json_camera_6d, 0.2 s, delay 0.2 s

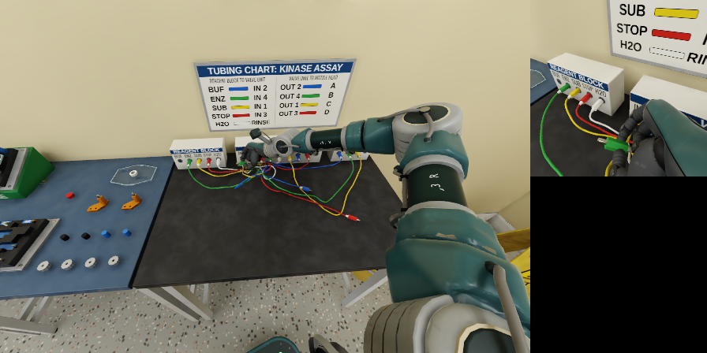R -84 -39 733, -56 70 43, -31 -67 68, 0, tips 16 36 105, 18 57 108, 7 45 63, -10 43 56, -22 42 51. Base. Head -24 46. Camera 596, 0 -69 -72
{"arm": {"position": [-0.084, -0.039, 0.733], "rotation": [-0.765, -0.245, -0.595, -0.312, -0.668, 0.676], "gripper": 0.000, "thumb": [0.016, 0.036, 0.105], "index": [0.018, 0.057, 0.108], "middle": [0.007, 0.045, 0.063], "ring": [-0.010, 0.043, 0.056], "little": [-0.022, 0.042, 0.051]}, "base": [0.000, 0.000, 0.000], "head": [-0.416, 0.803]}

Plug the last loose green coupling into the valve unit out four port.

{"arm": {"position": [-0.088, -0.037, 0.731], "rotation": [-0.776, -0.195, -0.600, -0.352, -0.655, 0.668], "gripper": 0.000, "thumb": [0.020, 0.054, 0.094], "index": [0.023, 0.037, 0.095], "middle": [0.007, 0.045, 0.063], "ring": [-0.010, 0.043, 0.056], "little": [-0.022, 0.042, 0.051]}, "base": [0.000, 0.000, 0.000], "head": [-0.417, 0.803]}
